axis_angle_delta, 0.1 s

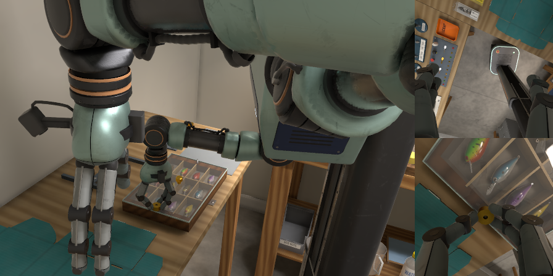R 342 -229 52, 0 0 -100, -86 -51 0, 14, tips 0 -16 144, 12 15 146, -12 16 146. L 314 327 460, 0 0 -100, 0 -100 0, 126, tips 0 75 145, 12 -74 147, -12 -74 147. Base. Camera 204 697 763, 0 -89 -46, -100 -4 7

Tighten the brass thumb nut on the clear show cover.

right position: 0.1 -0.1 0.1; rotation: 0.00 0.01 -1.00 16.3; gripper: 0.0; thumb: 0.0 0.4 -0.2; index: 0.0 -0.3 -0.1; middle: 0.0 -0.4 -0.1
left position: 0.0 0.0 0.0; rotation: 0.98 -0.22 0.02 0.1
base: 0.0 0.0 0.0
